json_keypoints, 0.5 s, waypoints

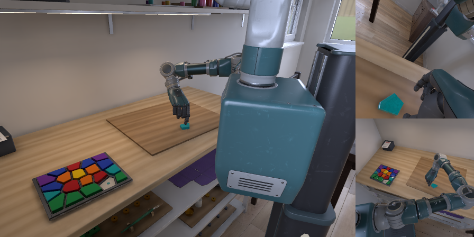R 310 -428 65, -1 1 -100, -69 72 1, 33, tips 15 14 124, 15 80 125, 6 44 75, -10 40 66, -21 39 59. Base. Camera 87 480 503, 23 -88 -42, -96 -27 2
{"arm": {"points": [310.9, -429.0, 184.6, 328.3, -447.6, 64.4, 291.6, -409.1, 64.9], "thumb": [14.9, 13.6, 124.4], "index": [14.7, 79.9, 125.1], "middle": [5.8, 43.7, 74.7], "ring": [-9.9, 40.2, 65.8], "little": [-21.0, 39.3, 59.4]}, "base": [0.0, 0.0, 0.000]}

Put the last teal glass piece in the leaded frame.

{"arm": {"points": [298.1, -463.1, 170.6, 315.5, -482.8, 50.4, 278.2, -443.5, 50.8], "thumb": [14.5, 13.9, 124.3], "index": [14.7, 80.1, 125.1], "middle": [5.7, 43.9, 73.9], "ring": [-9.9, 40.3, 65.8], "little": [-21.6, 38.6, 59.2]}, "base": [0.1, 0.1, 0.000]}
